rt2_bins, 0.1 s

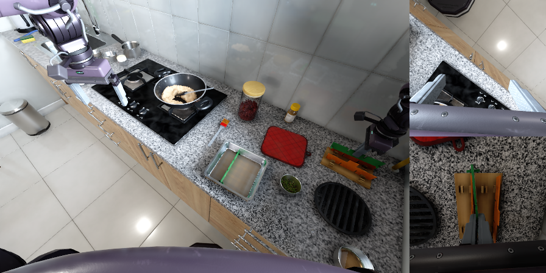R 504 -562 94, 0 0 -100, 85 -52 0, 2. L 515 328 302, 0 0 -100, 0 100 0, 110. Base. Camera 132 2 632, 62 3 -79, 5 -100 0

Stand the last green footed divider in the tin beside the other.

0 125 149 128 128 128 148 255 128 128 128 128 128 128 0 128 128 128
